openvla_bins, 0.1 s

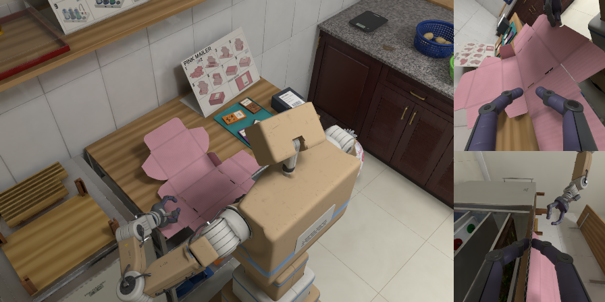R 39 224 1785, -96 25 -11, -8 -65 -76, 0, tips 0 -5 145, 0 8 146. L -199 214 1684, 43 -21 88, 32 94 7, 20, tips 0 19 146, 0 -18 146. Base. Camera 1484, 0 -67 -75

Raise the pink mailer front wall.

128 128 128 128 128 128 0 128 128 128 128 128 128 136 119 140 110 127 117 41 128 128 128 128 128 128 128 128 128
